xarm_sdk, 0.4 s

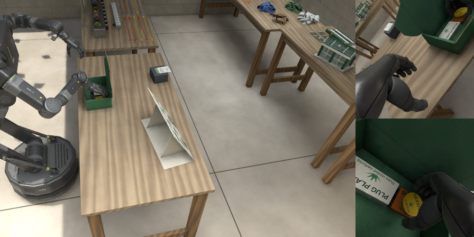R 505 -58 37, 0 0 -100, 100 0 0, 68, tips 15 5 124, 21 88 125, 4 88 125, -13 89 122, -27 89 109. L 391 288 166, 0 0 -100, -90 43 0, 69, tips 15 -4 124, 21 -88 125, 4 -88 126, -13 -89 121, -27 -87 110. Base. Camera 454 -1591 1324, 28 66 -70, 95 -30 9
right.set_servo_cartesian([504.7, -58.2, 37.5, -180.0, 0.2, 89.8])
right.set_gripper_position(604)
right.move_thumb(14.9, 4.7, 124.4)
right.move_index(21.5, 87.8, 125.4)
right.move_middle(4.1, 88.2, 125.5)
right.move_ring(-12.8, 88.9, 122.0)
right.move_little(-27.4, 88.9, 109.3)
left.set_servo_cartesian([391.0, 287.6, 166.4, -179.8, -0.1, -115.4])
left.set_gripper_position(612)
left.move_thumb(15.1, -4.3, 124.5)
left.move_index(21.4, -88.4, 125.4)
left.move_middle(3.6, -88.5, 125.5)
left.move_ring(-13.1, -89.3, 121.4)
left.move_little(-26.8, -87.3, 109.7)
base.move(0.0, 0.0, 0.0)

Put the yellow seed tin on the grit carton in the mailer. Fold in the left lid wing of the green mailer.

right.set_servo_cartesian([503.9, -58.1, 96.4, -179.7, 0.4, 90.3])
right.set_gripper_position(603)
right.move_thumb(15.0, 4.8, 124.5)
right.move_index(21.4, 87.7, 125.4)
right.move_middle(4.1, 88.4, 125.5)
right.move_ring(-12.8, 88.0, 122.0)
right.move_little(-27.9, 90.4, 109.3)
left.set_servo_cartesian([452.8, 267.7, 161.2, -177.5, -14.0, -109.3])
left.set_gripper_position(487)
left.move_thumb(15.2, -12.2, 124.5)
left.move_index(21.4, -79.9, 125.4)
left.move_middle(3.7, -80.0, 125.6)
left.move_ring(-12.4, -80.8, 121.4)
left.move_little(-27.8, -86.3, 109.7)
